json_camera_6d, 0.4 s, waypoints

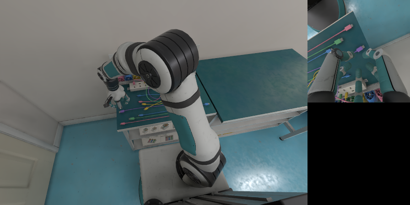R -209 5 790, 1 57 82, -34 -77 54, 41, tips 0 -29 147, 27 -9 147, 17 23 147, -17 23 147, -27 -9 147. Base. Head -10 56. Camera 756, 0 -56 -83
{"arm": {"position": [-0.209, 0.005, 0.790], "rotation": [-0.942, 0.279, -0.186, -0.335, -0.775, 0.536], "gripper": 0.041, "thumb": [0.000, -0.029, 0.147], "index": [0.027, -0.009, 0.147], "middle": [0.017, 0.023, 0.147], "ring": [-0.017, 0.023, 0.147], "little": [-0.027, -0.009, 0.147]}, "base": [0.000, 0.000, 0.000], "head": [-0.172, 0.973]}

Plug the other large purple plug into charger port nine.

{"arm": {"position": [-0.217, 0.055, 0.857], "rotation": [-0.942, 0.275, -0.193, -0.336, -0.776, 0.533], "gripper": 0.041, "thumb": [0.000, -0.028, 0.147], "index": [0.027, -0.009, 0.147], "middle": [0.016, 0.022, 0.147], "ring": [-0.017, 0.023, 0.147], "little": [-0.026, -0.008, 0.147]}, "base": [0.000, 0.000, 0.000], "head": [-0.172, 0.973]}
